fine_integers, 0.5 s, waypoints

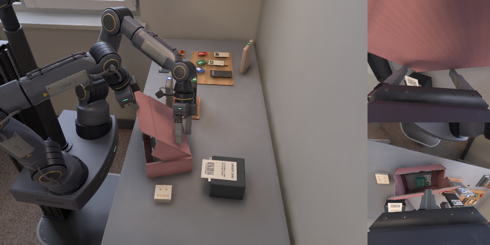R 336 -41 237, 18 29 -94, -40 89 20, 0. L 494 -24 105, 8 -50 -86, 14 86 -48, 109. Base. Camera 612 -760 876, -11 72 -69, 99 16 0
33589,-4053,23665,-5628,28274,3689,0,49426,-2359,10520,1692,29258,-7709,10949,0,0,0

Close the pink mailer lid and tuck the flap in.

31585,-4613,19835,-5353,25642,3986,6,49094,-2506,10160,1827,29363,-7656,10958,9,-20,0
